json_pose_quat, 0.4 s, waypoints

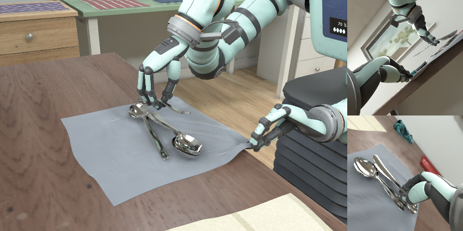R 582 -43 45, 0 0 -100, 100 -4 0, 0, tips 13 35 103, 17 45 105, 3 46 105. L 481 102 8, 85 -5 -52, -53 0 -85, 0, tips 7 -42 103, 20 -41 105, 3 -54 104. Base. Camera 820 452 290, -42 -79 -44, -88 47 1
{"right": {"position": [0.582, -0.043, 0.045], "rotation": [0.002, -0.720, -0.693, 0.001], "gripper": 0.000, "thumb": [0.013, 0.035, 0.103], "index": [0.017, 0.045, 0.105], "middle": [0.003, 0.046, 0.105]}, "left": {"position": [0.481, 0.102, 0.008], "rotation": [0.329, -0.610, 0.625, -0.359], "gripper": 0.000, "thumb": [0.007, -0.042, 0.103], "index": [0.020, -0.041, 0.105], "middle": [0.003, -0.054, 0.104]}, "base": [0.000, 0.000, 0.000]}

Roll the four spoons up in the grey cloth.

{"right": {"position": [0.584, -0.043, 0.038], "rotation": [0.002, -0.729, -0.684, 0.002], "thumb": [0.013, 0.036, 0.102], "middle": [0.003, 0.045, 0.104]}, "left": {"thumb": [0.015, -0.055, 0.099], "index": [0.016, -0.029, 0.100], "middle": [0.004, -0.052, 0.104]}}
